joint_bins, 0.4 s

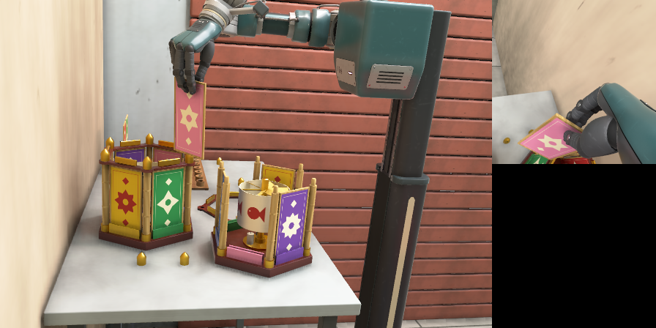R joints 91 11 -80 102 62 -75 48, 494 181 376, 6 -2 -100, 72 69 3, 0, tips 15 39 124, 23 53 126, 7 54 125, -10 42 56, -22 41 51. Torso joints 776. Base. Camera 547 1199 514, -16 -95 -28, -99 15 7

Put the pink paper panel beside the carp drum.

115 92 115 117 112 135 132 0 128 128 128 128 128 128 128 128 128 128 128 128 128 128 128 128 128 128 128
